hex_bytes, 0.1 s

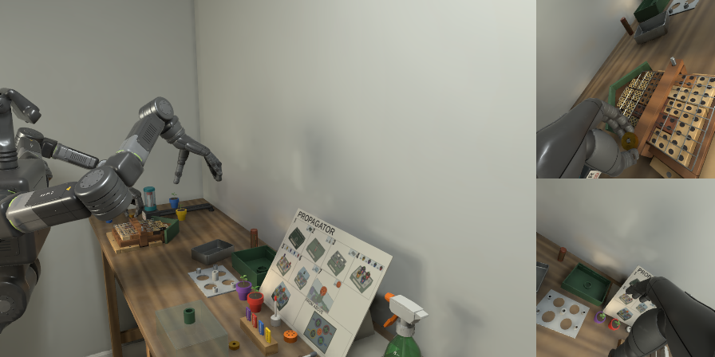R -210 330 1301, 0 100 0, 93 0 37, 96, tips 15 -12 123, 21 106 124, 4 106 125, -13 107 122, -28 104 102. L -582 627 1860, 0 100 0, -100 0 5, 20, tips 16 -28 124, 24 -64 126, 6 -62 126, -10 -41 57, -21 -40 52. Base. Camera 713, 0 25 97, 100 1 0

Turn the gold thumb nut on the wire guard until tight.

8008008008008008000008008008008008008008008008008008008008008008007FB7F88008037FCA0BF20800800800800800800800800800800800800800800800800800800
